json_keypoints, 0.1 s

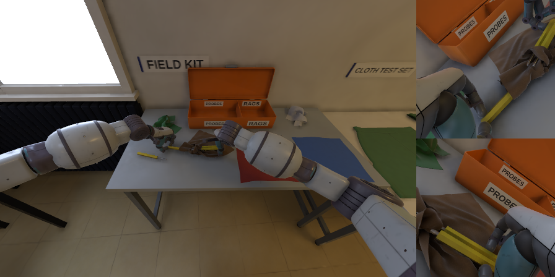R 739 -60 825, 0 0 -100, 100 4 0, 13, tips 24 34 134, 26 80 136, 8 55 81. L 750 222 824, 0 0 -100, -88 47 0, 2, tips 25 -41 133, 27 -71 135, 9 -56 79. Base. Head 0 45. Camera 196 0 1447, 71 0 -71, 0 -100 0
{"right": {"points": [738.5, -59.5, 945.2, 722.6, -60.5, 825.1, 755.1, -59.2, 825.2], "thumb": [24.3, 34.3, 133.6], "index": [26.2, 79.5, 135.7], "middle": [8.4, 54.9, 81.2]}, "left": {"points": [749.7, 221.9, 944.0, 739.8, 226.9, 824.0, 759.4, 216.4, 824.0], "thumb": [24.7, -41.0, 132.9], "index": [27.2, -71.2, 135.2], "middle": [8.8, -55.9, 78.7]}, "base": [0.0, 0.0, 0.000], "head": [0.001, 0.786]}

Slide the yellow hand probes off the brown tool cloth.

{"right": {"points": [738.5, -59.8, 945.3, 728.9, -60.5, 825.2, 748.9, -59.7, 825.3], "thumb": [24.2, 38.4, 132.3], "index": [26.9, 75.0, 134.2], "middle": [8.4, 54.9, 81.1]}, "left": {"points": [751.7, 228.0, 944.0, 742.6, 232.5, 824.0, 760.6, 222.8, 824.0], "thumb": [24.4, -44.4, 131.5], "index": [27.9, -67.3, 133.4], "middle": [8.8, -56.1, 78.4]}, "base": [-0.1, 0.0, 0.000]}
